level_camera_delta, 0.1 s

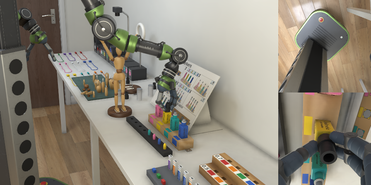R 132 582 1412, 7 100 3, 82 -7 57, 14, tips 0 -16 144, 12 15 146, -12 16 146. L -533 453 1779, 0 100 0, 100 0 1, 126, tips 0 75 145, 12 -74 147, -12 -74 147. Base. Camera 697, 0 34 94, 100 -1 0

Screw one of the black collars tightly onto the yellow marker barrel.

R499500501501573501486t500519492i500484494m500483493 L500500500500500500500 B500500500
